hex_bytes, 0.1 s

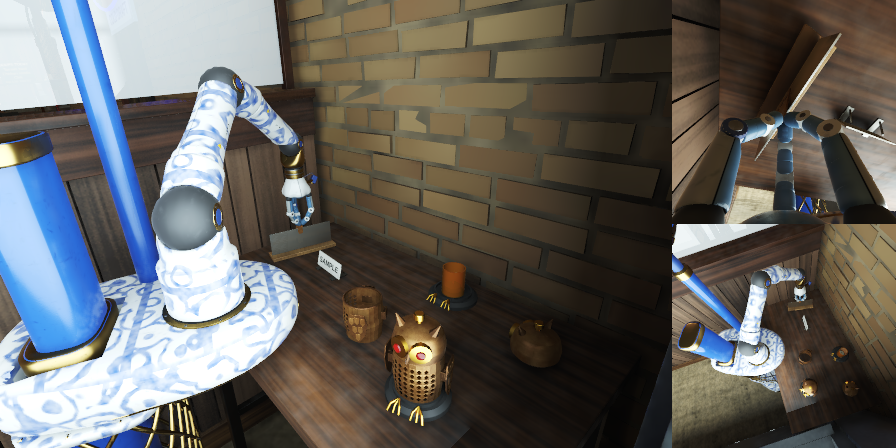R -149 452 1133, 0 100 2, 42 1 -91, 0, tips 0 -9 146, 6 4 145, -5 4 146. Base. Camera 561, -3 38 92, 100 7 0

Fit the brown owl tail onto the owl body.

8018007D7800800800F9C800800800800800800800800800800800800
